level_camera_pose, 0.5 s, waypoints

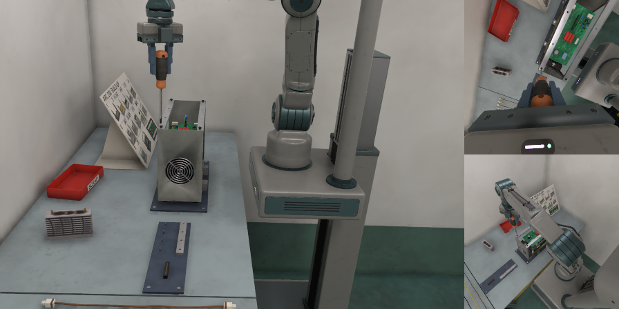R -181 226 1137, 0 100 1, 86 0 52, 31. Base. Camera 639, 2 38 93, 100 -6 0
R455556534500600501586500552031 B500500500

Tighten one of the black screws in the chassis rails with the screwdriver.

R455556534500600501512500599022
